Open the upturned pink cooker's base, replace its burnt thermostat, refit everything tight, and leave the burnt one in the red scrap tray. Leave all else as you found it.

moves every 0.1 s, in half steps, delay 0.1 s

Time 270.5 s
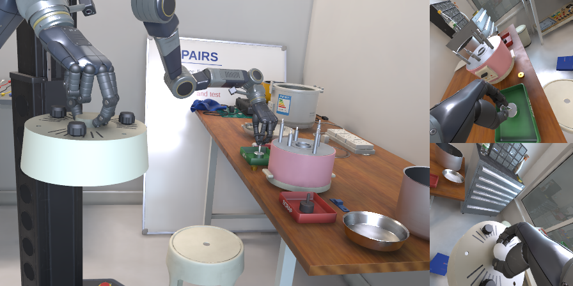C517 R453546406500600500589500454032t515523624i524569625m507571625r490543556l478542551e379553419 L550604604500600500450500586007t515464624i524445626m506440624r490457556l478458551e474555592

hold
L500500498
hold
L497500496500502500500
L497500494
L499504494
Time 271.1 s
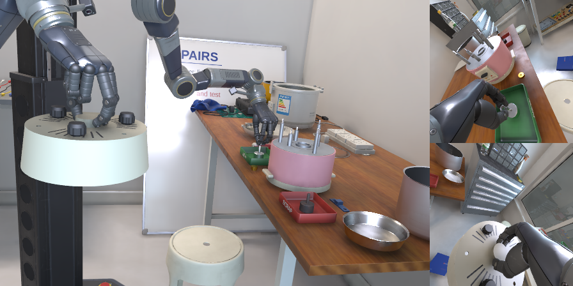C517 R453546406500600500589500454032t515523624i524569625m507571625r490543556l478542551e379553419 L551604603500600500450500587007t515464624i524445626m506440624r490457556l478458551e474555592

L497506496
L498506498
L498506500t504490497i498509496
L498504500
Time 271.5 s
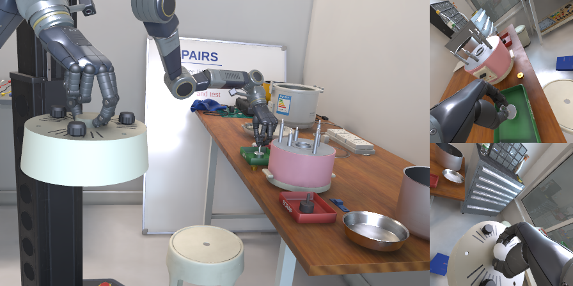C517 R453546406500600500589500454032t515523624i524569625m507571625r490543556l478542551e379553419 L551606602500600500450500587007t515464624i524445626m506440624r490457556l478458551e474556592

L498502500
hold
hold
hold
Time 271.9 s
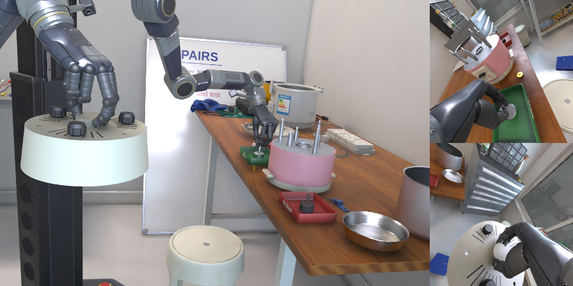C517 R453546406500600500589500454032t515523624i524569625m507571625r490543556l478542551e379553419 L551607602500600500450500587007t516465624i524446625m506440624r490457556l478458551e474556592

L498502500
L498506500
L498512500
L498518500
L498518500500500498500
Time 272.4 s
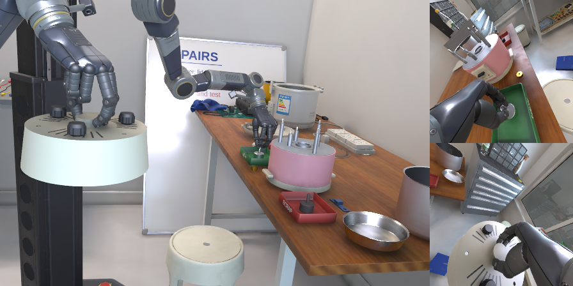C517 R453546406500600500589500454032t515523624i524569625m507571625r490543556l478542551e379553419 L551608602499600500451500587007t516465624i524446625m506440624r490457556l478458551e475556591

L498518500
L498512500
hold
hold
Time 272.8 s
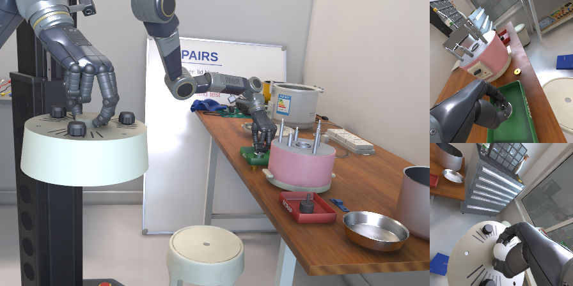C517 R453546406500600500589500454032t515523624i524569625m507571625r490543556l478542551e379553419 L551612602500600500451500587007t516465624i524446625m506440624r490457556l478458551e475556591

Rt504526492i499487496m499486495
hold
hold
Lt502495499i499504499m500501500
